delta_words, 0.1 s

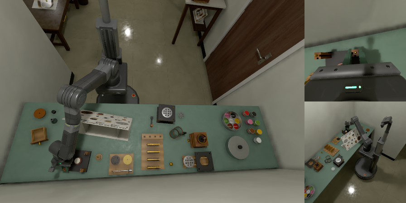R -433 1133 -67, -5 84 -55, -100 0 8, 19. Base. Camera 2003, 13 92 37, 99 -14 0

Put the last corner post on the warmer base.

R down 9 near 1 tipaway 0 close 19 B500500500
